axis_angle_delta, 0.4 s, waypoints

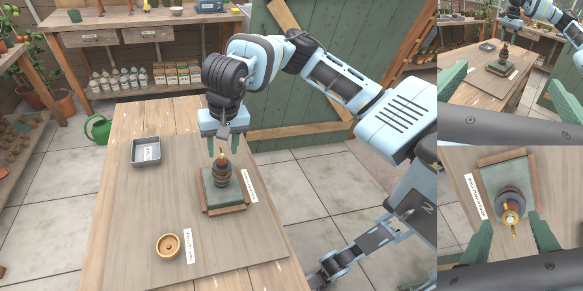R 495 -418 193, 1 1 -100, 97 -25 0, 50. L 413 92 293, 15 -99 -7, -99 -15 0, 110. Base. Camera 677 -74 604, -31 -63 -71, -90 44 1

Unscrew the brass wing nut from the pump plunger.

right position: 0.0 0.0 -1.6; rotation: 0.44 -0.74 -0.51 0.1
left position: 0.0 0.0 0.0
base: 0.0 0.0 0.0
